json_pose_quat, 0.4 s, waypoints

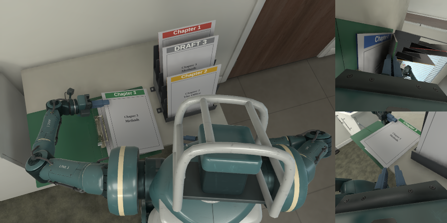R 254 19 82, 29 81 -50, 94 -34 -1, 20. L 433 335 61, 25 -92 -30, 8 -29 95, 3. Base. Camera -75 139 1235, 37 -5 -93, -2 -100 5
{"right": {"position": [0.254, 0.019, 0.082], "rotation": [0.290, -0.710, -0.498, -0.405], "gripper": 0.020}, "left": {"position": [0.433, 0.335, 0.061], "rotation": [0.587, 0.799, 0.108, 0.078], "gripper": 0.003}, "base": [0.000, 0.000, 0.000]}

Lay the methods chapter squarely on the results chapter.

{"right": {"position": [0.255, 0.019, 0.082], "rotation": [0.285, -0.714, -0.496, -0.403]}, "left": {"position": [0.434, 0.335, 0.061], "rotation": [0.567, 0.813, 0.111, 0.074], "gripper": 0.040}}
